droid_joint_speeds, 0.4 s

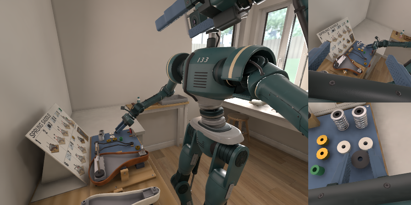R joints -21 52 -7 110 17 -31 -144, 435 -379 30, 77 2 -64, 3 -100 0, 34. L joints 47 59 14 118 -58 87 -10, 348 245 549, 37 -87 -32, -92 -38 -3, 110. Torso joints 483. Base. Camera 538 553 480, -36 -89 -28, -92 38 -2

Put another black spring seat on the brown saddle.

[0.45, -0.27, -0.28, 0.33, -0.13, -0.65, -0.06, 0.78, -0.02, -0.01, 0.01, 0.01, 0.00, 0.00, 0.00, 0.00, 0.004, 0.000, 0.000, 0.000]
